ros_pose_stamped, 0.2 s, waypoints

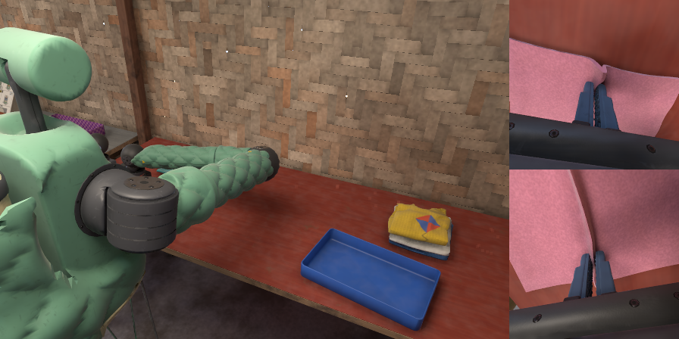R 523 267 796, 0 2 -100, 100 -3 -1, 7. L 528 453 795, 0 -2 -100, 100 -3 0, 4. Base. Camera -353 -722 1644, 77 42 -49, 48 -88 0
right_pose: {position: {x: 0.5234, y: 0.2668, z: 0.7955}, orientation: {x: -0.717, y: -0.697, z: -0.006, w: 0.009}}
right_gripper: {position: 0.0067}
left_pose: {position: {x: 0.5281, y: 0.4534, z: 0.7955}, orientation: {x: 0.716, y: 0.698, z: -0.007, w: 0.008}}
left_gripper: {position: 0.0041}
base: {forward: 0.0000, left: 0.0000, turn_left: 0.000}

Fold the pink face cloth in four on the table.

right_pose: {position: {x: 0.5235, y: 0.2665, z: 0.7921}, orientation: {x: -0.717, y: -0.697, z: -0.006, w: 0.009}}
right_gripper: {position: 0.0078}
left_pose: {position: {x: 0.5271, y: 0.4541, z: 0.7928}, orientation: {x: 0.716, y: 0.698, z: -0.009, w: 0.009}}
left_gripper: {position: 0.0000}
